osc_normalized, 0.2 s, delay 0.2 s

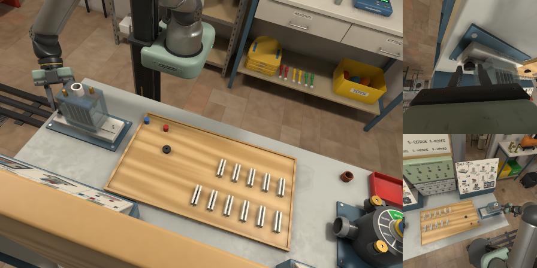R -227 -455 58, 39 -57 -73, 82 57 -1, 36. Base. Camera 296 -895 757, -7 59 -81, 95 28 13

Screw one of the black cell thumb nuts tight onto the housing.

[-0.001, -0.001, -0.003, 0.003, -0.009, 0.624, 0.35, 0.000, 0.000, 0.000]
